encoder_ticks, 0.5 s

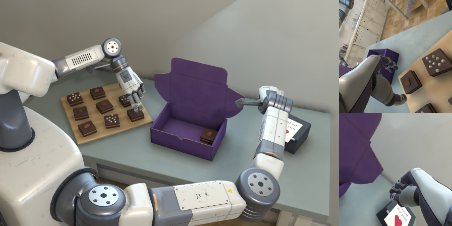R joints 76 37 -73 61 89 -36 -16, 785 -216 984, 30 17 -94, 80 49 34, 0, tips 15 42 124, 21 53 126, 4 52 125, -13 51 121, -28 53 109. L joints 62 40 -56 70 103 -84 -98, 605 219 902, 24 -12 -96, 43 90 -1, 66, tips 15 -6 124, 24 -87 126, 7 -88 125, -10 -40 66, -21 -40 59. Torso joints 686. Camera -180 -611 1835, 58 48 -66, 64 -77 -1
2916,2468,1220,2738,3061,1636,1867,0,15,42,124,21,53,126,4,52,125,-13,51,121,-28,53,109,2752,2508,1412,2845,3225,1087,930,66,15,-6,124,24,-87,126,7,-88,125,-10,-40,66,-21,-40,59,686

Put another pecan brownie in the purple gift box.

2916,2468,1220,2738,3062,1636,1866,0,15,46,123,21,50,124,4,51,125,-13,51,121,-28,53,109,2728,2495,1405,2829,3206,1112,915,64,15,-7,124,24,-86,125,7,-87,125,-10,-40,66,-22,-40,59,686
